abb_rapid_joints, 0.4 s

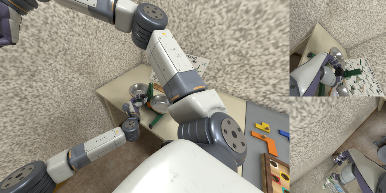R joints 118 24 -94 65 140 -59 118, 639 44 1373, 0 100 0, 39 0 -92, 32, tips 15 23 124, 24 71 125, 6 70 125, -10 40 66, -21 39 59. L joints 62 -11 -100 91 -17 -53 -171, 398 -365 1010, 3 -100 0, -96 -3 30, 25, tips 15 -27 124, 24 -67 126, 6 -67 125, -10 -41 57, -21 -40 52. Torso joints 709. Base. Head -47 44. Camera 106 -60 1425, 49 -53 -69, -74 -68 0
T_ROB_R: MoveAbsJ [118.3,23.9,-93.9,64.7,140.3,-59.2,117.9], vmax, fine, tool0;
T_ROB_R: g_MoveTo 32.4;
T_ROB_R: Set_thumb [15.1,23.0,124.3];
T_ROB_R: Set_index [24.1,70.8,125.5];
T_ROB_R: Set_middle [5.7,70.1,125.2];
T_ROB_R: Set_ring [-10.1,40.2,65.7];
T_ROB_R: Set_little [-21.4,39.2,59.5];
T_ROB_L: MoveAbsJ [62.0,-11.4,-99.9,91.4,-16.7,-53.3,-170.5], vmax, fine, tool0;
T_ROB_L: g_MoveTo 25.3;
T_ROB_L: Set_thumb [14.9,-26.6,124.4];
T_ROB_L: Set_index [23.6,-66.7,125.6];
T_ROB_L: Set_middle [6.1,-67.1,125.3];
T_ROB_L: Set_ring [-9.5,-41.0,57.1];
T_ROB_L: Set_little [-21.3,-40.2,52.1];
Set_torso [709.1];
Set_base [0.0,0.0,0.0];
Set_head [-47.3,44.0];

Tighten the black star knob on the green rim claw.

T_ROB_R: g_MoveTo 32.6;
T_ROB_R: Set_thumb [14.3,22.6,124.3];
T_ROB_R: Set_middle [5.7,70.2,125.1];
T_ROB_R: Set_ring [-10.1,40.2,65.5];
T_ROB_R: Set_little [-21.2,39.3,59.3];
T_ROB_L: MoveAbsJ [57.9,-12.3,-107.0,79.2,-63.8,-54.1,-172.7], vmax, fine, tool0;
T_ROB_L: g_MoveTo 10.7;
T_ROB_L: Set_thumb [14.7,-39.1,121.5];
T_ROB_L: Set_index [22.8,-60.8,124.2];
T_ROB_L: Set_middle [6.1,-62.7,123.9];
T_ROB_L: Set_ring [-10.5,-42.0,56.1];
T_ROB_L: Set_little [-21.0,-40.4,52.0];
